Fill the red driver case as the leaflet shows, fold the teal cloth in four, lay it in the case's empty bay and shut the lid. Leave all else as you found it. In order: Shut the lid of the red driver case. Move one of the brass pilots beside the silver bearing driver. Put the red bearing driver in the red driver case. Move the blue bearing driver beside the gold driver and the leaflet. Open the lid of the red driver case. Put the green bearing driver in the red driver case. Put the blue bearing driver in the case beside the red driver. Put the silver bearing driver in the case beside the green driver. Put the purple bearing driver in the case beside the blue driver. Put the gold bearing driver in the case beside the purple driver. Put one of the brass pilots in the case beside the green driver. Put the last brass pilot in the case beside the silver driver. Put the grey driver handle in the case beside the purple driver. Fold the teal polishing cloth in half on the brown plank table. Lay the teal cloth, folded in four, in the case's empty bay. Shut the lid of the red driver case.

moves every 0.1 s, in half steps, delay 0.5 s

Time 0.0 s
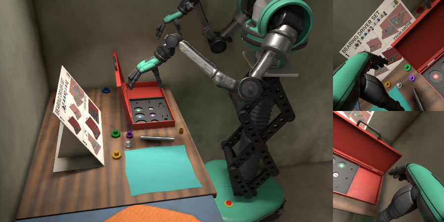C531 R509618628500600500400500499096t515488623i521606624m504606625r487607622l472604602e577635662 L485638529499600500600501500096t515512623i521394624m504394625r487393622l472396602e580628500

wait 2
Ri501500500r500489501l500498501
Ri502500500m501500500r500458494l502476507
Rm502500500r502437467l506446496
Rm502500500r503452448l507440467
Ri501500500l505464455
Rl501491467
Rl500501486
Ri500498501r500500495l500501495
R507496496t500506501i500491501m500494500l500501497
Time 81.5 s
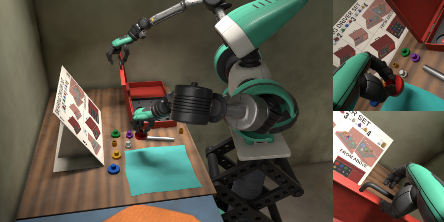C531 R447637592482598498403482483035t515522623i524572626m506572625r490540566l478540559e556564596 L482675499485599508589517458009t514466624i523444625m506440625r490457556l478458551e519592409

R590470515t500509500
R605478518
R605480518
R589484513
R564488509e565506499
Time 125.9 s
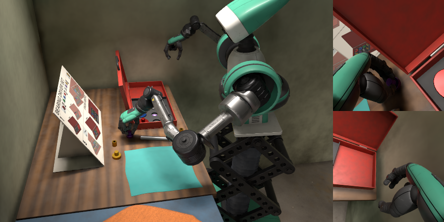C531 R516652648500600500404500527036t515521625i524572626m506572625r490540566l479540559e608651656 L466696529500600500600500499010t515466623i523442625m506441625r490460563l479461557e525657450

L513426495500502500500
L537430489500508500500r500499498l500499498
L570452482500518500500t500487496r500499498
L585478502500526500500t501485495i498508497m500507497l500499499
L579496541499530498500t501484494i498509497m500508496r499499499l500499499
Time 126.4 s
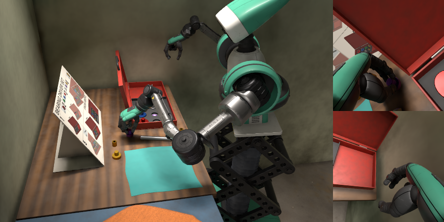C531 R515652648500600500404500527036t515521625i524572626m506572625r490540566l479540559e608651656 L466691529500600500600500499010t515467624i524443625m506441625r490460559l479460553e524656450

L560504581499532498500t501483494m500509496r499499499e481510540
L541508605499530498500e468512567
L529506612500528500500r500499500e466510580
L527506613502526499500e470510587
L526506611502526499500
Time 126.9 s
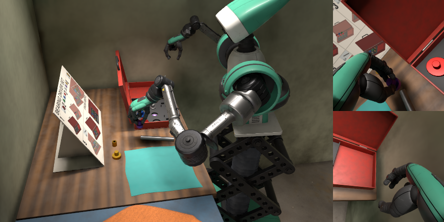C531 R516652648500600500404500527036t515521625i524572626m506572625r490540566l479540559e608651656 L481680530499600500599501484009t515466624i524443625m506441625r490458556l478459551e526653445

L525506609502524499500
L523506597500522500500
L518504575501516502500
L510502544501510502500
L503500519
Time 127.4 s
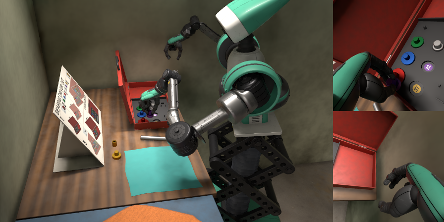C531 R515652648500600500404500527036t515521625i524572626m506572625r490540566l479540559e608650656 L490682557500600500592500461009t514466624i524443625m506441625r490457556l478458551e518656464

hold
hold
hold
L501516502
L502532504
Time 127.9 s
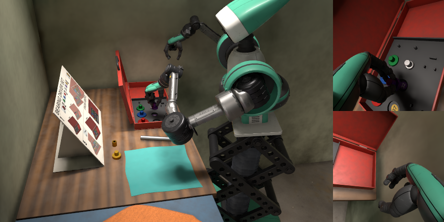C531 R516652648500600500404500527036t515521625i524572626m506572625r490540566l479540559e608650656 L493683573500600499586500449009t514466624i524443625m506441625r490457556l478458551e516656477

L501542502e506510494
L501540502
L500534500
L501528502
L500516500
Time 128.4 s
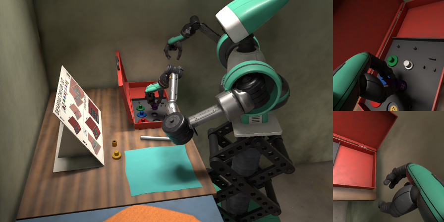C531 R516652648500600500404500527036t515521625i524572626m506572625r490540566l479540559e608651656 L493685574500600500586500450009t514466624i524443625m506441625r490457556l478458551e516657477

hold
hold
hold
Lt501491497i499504498m500505498
L500498500t500499500i500500501m500501500
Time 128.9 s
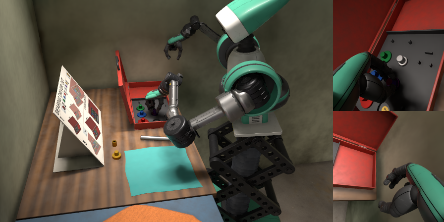C531 R516652648500600500404500527036t515521625i524572626m506572625r490540566l479540559e608651656 L493694574500600500586500450009t514466624i524443625m506441625r490457556l478458551e518660477

Lt500501500i500499500m500499500
L500494500t500501500i500498500m500498500
L500478500t500501499i500498499m500498499
L500458496t500502500i500497500m500497500
L495446478t500509500i500489500m500492500r500502503l500501503
L489450451500498500500t501503501i500495500m500497501r500503504
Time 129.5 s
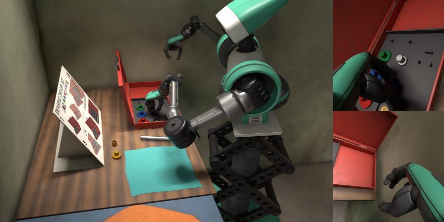C531 R516652648500600500404500527036t515521625i524572626m506572625r490540566l479540559e608651656 L493694574500600500586500450012t514468624i524442626m506441625r490457556l478458551e518660476

L481468419500496500500t501506500i500492499m500493500r500502506l501502506e502484428
L479488398500494500500t501504500i500494500m500494500e515488406
L476500388499494498500m500495500l500500503e525490395
L475504386499494498500r500500502l500500502e534488395
L475506386499494498500r500500502
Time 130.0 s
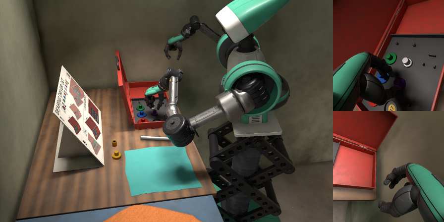C531 R516652648500600500404500527036t515521625i524572626m506572625r490540566l479540559e608651656 L492685570500600500587500450026t514475624i524433626m506433625r490459559l478459553e517657473

L473504387500494500500r500500502
L466504391500494500500r500500502l501500501
L458504393500494500500
L448506396499494498500
L441506400499494498500
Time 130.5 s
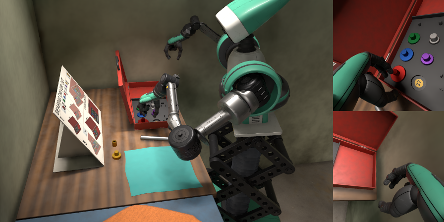C531 R516652648500600500404500527036t515521625i524572626m506572625r490540566l479540559e608651656 L487684543500600500589500454036t515478624i524428625m507428625r490460564l478461558e524654449

L433506406500492500500e530468459
L429506411500492500500e521470468
L426504415500494500500
L428506418500494500500
L441504434
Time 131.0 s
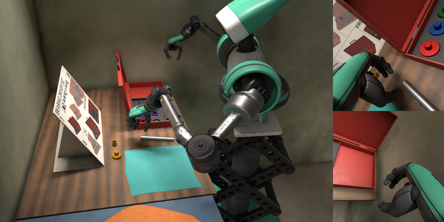C531 R516652648500600500404500527036t515521625i524572626m506572625r490540566l479540559e608651656 L476686517500600500591500459036t515479624i524428626m507428625r490460566l479461559e536647430

L459504454
L479500477499498503500
L493500490
hold
L502500499500500500500
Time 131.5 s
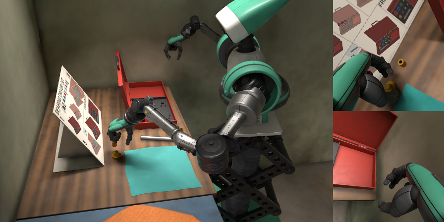C531 R516652648500600500404500527036t515521625i524572626m506572625r490540566l479540559e608651656 L460687497501600500593499464036t515479624i524428626m507428625r490460566l479461559e539642425

hold
hold
L501514502
L504530503t500498500i500503500m500503500
L506542503t500493500i500509500m500509500
L505540502t500489501i500513500m500512500
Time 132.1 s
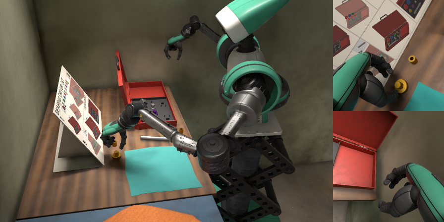C531 R516652648500600500404500527036t515521625i524572626m506572625r490540566l479540559e608651656 L456688493500600500594500465036t515479624i524428626m507428625r490460566l479461559e540642424

L504526500t500490501i500512500m500512500
L502510499t500491500i500506500m500506500
Lt500499499m500501499
Lt500492497i499504498m499504497r500500499
Lt501487495i498506497m499507496r500500497l500500497
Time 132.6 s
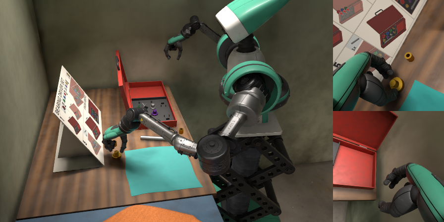C531 R516652648500600500404500527036t515521625i524572626m506572625r490540566l479540559e608651656 L457693493500600500593500465025t515474624i524434626m507434626r490460566l479461559e540643425

Lt501486496
Li499506498m500507497r500500497
Lr500500497l501499498
Ll501499498
L500488500r500500497l501499498
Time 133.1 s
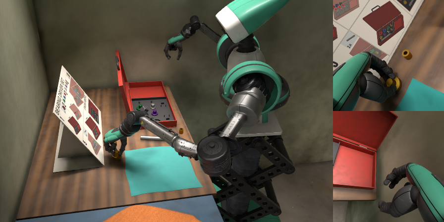C531 R516652648500600500404500527036t515521625i524572626m506572625r490540566l479540559e608651656 L457696493500600500594500465010t515467624i524443625m506441625r490460565l479461558e541644425

L500470500l500500498
L502446504t500488496r500499497l500500498
L508428511
L522430532500504500500r500499498l500499498
L540454560499510498500
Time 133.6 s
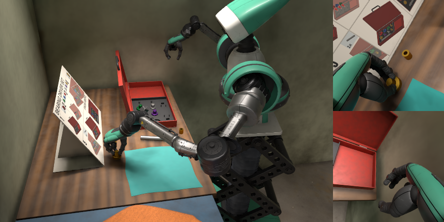C531 R516652648500600500404500527036t515521625i524572626m506572625r490540566l479540559e608651656 L457695493500600500594500465010t516466624i524443625m506441625r490460560l479460555e541644425

L555480584499514498500t500487496m500508497r500499499e478504519
L560494595499516498500m500507497
L561496596500516500500t501486495m500508497r499499499
L564498597502516499500t501484494i498507497m499509496r499499499
L564498597502516499500t501486495i498506498
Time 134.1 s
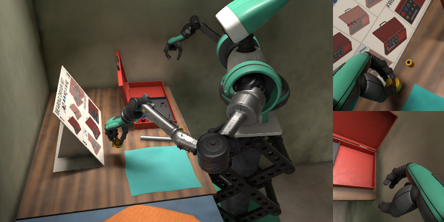C531 R516652648500600500404500527036t515521625i524572626m506572625r490540566l479540559e608651656 L461681499500600500593500462010t515467624i524443625m506441625r490459557l478459552e539642425

L564498597500516500500t501484495i498507498m499510496
L562500598500518500500t501486496i499506498m500508497e460520556
L562502598500518500500t500488496m500507497
L561506599500516500500i499505498
L558510598502514499500
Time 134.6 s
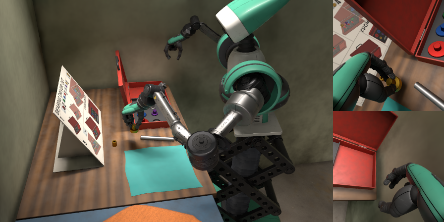C531 R516652648500600500404500527036t515521625i524572626m506572625r490540566l479540559e609650656 L476680523500600500587500450009t515466624i524443625m506441625r490458556l478459551e532646433

L548512585502512499500r500499500
L537510564500508500500
L522506540500506500500
L510502518
hold
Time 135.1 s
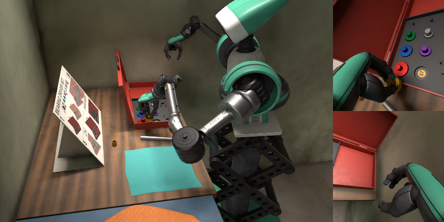C531 R515652648500600500404500527036t515521625i524572626m506572625r490540566l479540559e608651656 L490681545500600500579500439010t515466624i524443625m506441625r490458556l478459551e524651445

hold
L500500500
L500502500
L500516500
L500532500
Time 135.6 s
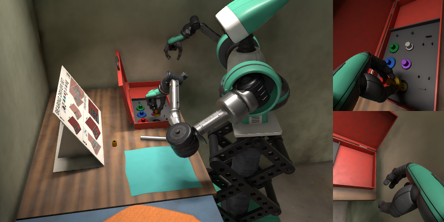C531 R515652648500600500404500527036t515521625i524572626m506572625r490540566l479540559e608651656 L496683557500600500576500435010t515466624i524443625m506441625r490457556l478459551e520655457

L500542500
L498540501e507508496
L500536500
L500528500
L502518499
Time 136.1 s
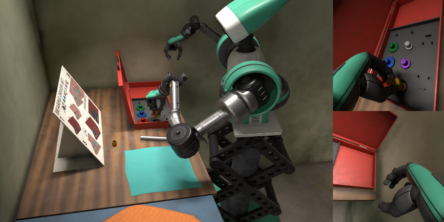C531 R516652648500600500404500527036t515521625i524572626m506572625r490540566l479540559e608651656 L496685557500600500576500435010t515466624i524443625m506441625r490457556l478459551e520655457

L500506500
hold
hold
Lt500494498i499502499m500504498
L500498500t500499500i500500501m500501500
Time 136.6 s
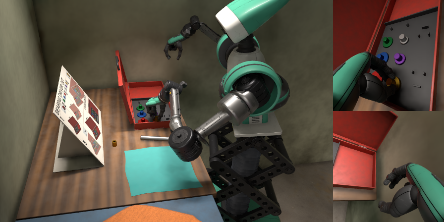C531 R516652648500600500404500527036t515521625i524572626m506572625r490540566l479540559e608651656 L496694558501600500576500435010t515467624i524443625m506441625r490457556l478459551e522658456

L500496500t500501500i500499500m500499500
L500492500t500501500i500498500m500498500
L500478500t500502500m500498500
L498462496t500502500i500497500m500497500
L491450480t500507500i500490500m500492500r500502503l500501502
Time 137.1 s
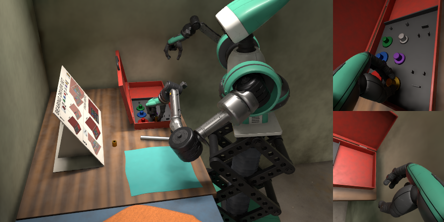C531 R516652648500600500404500527036t515521625i524572626m506572625r490540566l479540559e608651656 L496694558500600500576500435011t515468624i524442625m506441625r490457556l478459551e522658456

L483448457t500501500i500496500m500498500r500501503l500502505
L472466427t500505500i500493500m500494500r500502506
L463488406t500505500i500494500m500494500r500500504
L455502397r500500504l501500502e542468414
L450504400r500500502e543466420
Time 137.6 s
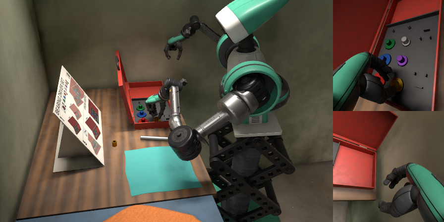C531 R516652648500600500404500527036t515521625i524572626m506572625r490540566l479540559e608651656 L496688556500600501576500435021t515472624i524437625m506435625r490458557l478459552e521656456

L441506407r500500502l501500502e538468436
L429510416r500500502l500500502e532476453
L417510427e516482475
L408510439r500501501l500500501e502488492
L403512450r500501501
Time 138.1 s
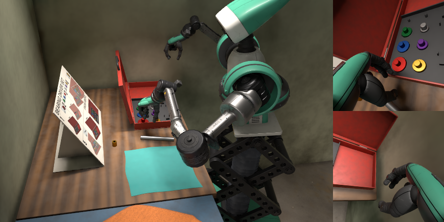C531 R516652648500600500404500527036t515521625i524572626m506572625r490540566l479540559e608651656 L486684535500600500576500435035t515478624i524428625m506428625r490459564l479461557e529649437

L404512461
L423510471
L447506481499498503500
L472502490
hold
